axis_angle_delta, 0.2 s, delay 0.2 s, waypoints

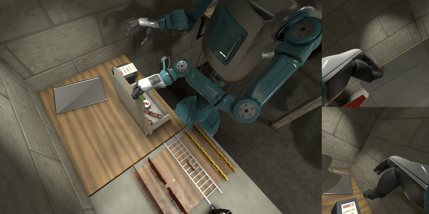R 514 -172 341, 58 -6 -82, 71 -46 53, 66, tips 15 6 124, 21 87 125, 4 87 125. L 598 133 304, 51 -9 -86, -84 -27 -47, 0, tips 16 -39 124, 22 -52 126, 4 -52 124. Base. Camera 665 520 899, -22 -44 -87, -94 33 6

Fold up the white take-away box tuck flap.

right position: 0.0 0.0 0.0; gripper: 6.7; thumb: 0.0 0.0 0.0; index: 0.0 0.0 0.0; middle: 0.0 0.0 0.0
left position: -3.1 -1.0 -2.6; rotation: 0.31 -0.95 0.00 18.3; thumb: 0.2 -1.9 -0.7; index: -0.2 1.3 -0.5; middle: 0.0 0.3 -0.1
base: 0.0 0.0 0.0
